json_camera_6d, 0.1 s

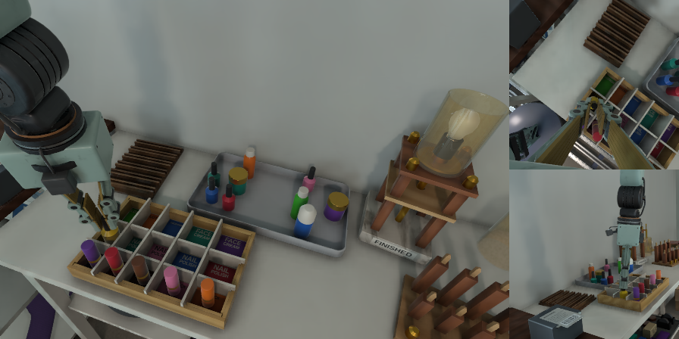R -304 98 582, -10 64 76, 97 -10 21, 15. Base. Camera 589, 9 -74 -67
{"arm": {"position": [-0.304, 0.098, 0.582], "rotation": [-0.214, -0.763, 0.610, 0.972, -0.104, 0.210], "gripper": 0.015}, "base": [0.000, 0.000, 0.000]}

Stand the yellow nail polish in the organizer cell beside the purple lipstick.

{"arm": {"position": [-0.304, 0.104, 0.586], "rotation": [-0.213, -0.766, 0.606, 0.973, -0.107, 0.206], "gripper": 0.008}, "base": [0.000, 0.000, 0.000]}
